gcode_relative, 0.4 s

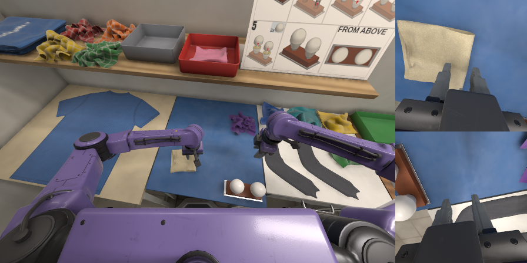R 368 -275 137, 0 0 -100, 98 -20 0, 36. L 383 26 45, 0 3 -100, 7 -100 -3, 36. Base. Head 0 57. Camera 120 -1 695, 54 0 -84, 0 -100 0

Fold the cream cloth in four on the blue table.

T2 G91 G1 X-0.3 Y-1.2 Z-4.1
